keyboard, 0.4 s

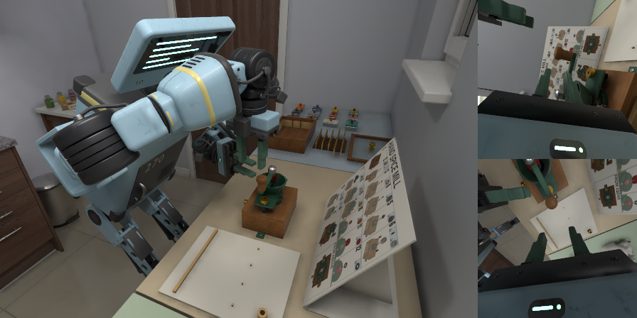R 23 297 543, 0 100 2, 78 1 -63, 44. L 24 382 648, 70 0 -71, 0 100 0, 26. Base. Camera 577, -1 48 88, 100 3 0

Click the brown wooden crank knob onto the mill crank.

R> a11 r13 s17 L> a5 r52 w5
